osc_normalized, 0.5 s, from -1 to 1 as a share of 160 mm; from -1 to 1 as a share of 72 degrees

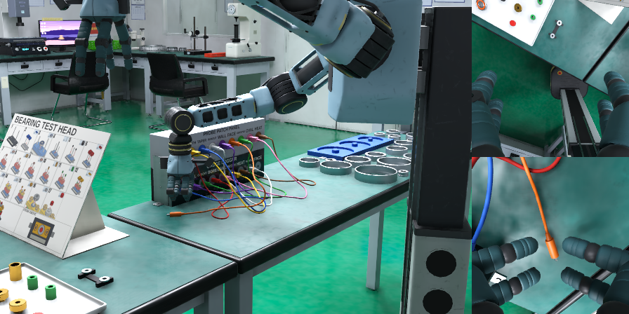R 517 -211 43, -1 0 -100, -14 99 0, 21, tips 19 -19 109, 19 19 109, -19 19 109, -19 -18 109. L 522 227 442, 0 0 -100, 0 -100 0, 112, tips 19 66 131, 19 -66 131, -19 -66 131, -19 66 131. Base. Camera 69 1251 538, 19 -95 -24, -98 -20 0

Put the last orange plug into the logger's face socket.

[-0.051, -0.005, -0.210, -0.002, 0.010, 0.015, 0.62, 0.000, 0.000, 0.000, 0.000, 0.000, 0.000, 0.000, 0.000, 0.000, 0.000, 0.000, 0.000, 0.000, 0.000, 0.000, 0.000, 0.000, 0.000, -1.00, 0.000, 0.000, 0.000, 0.000, 0.000, 0.000, 0.000, 0.000, 0.000, 0.000, 0.000, 0.000, 0.000, 0.000, 0.000]
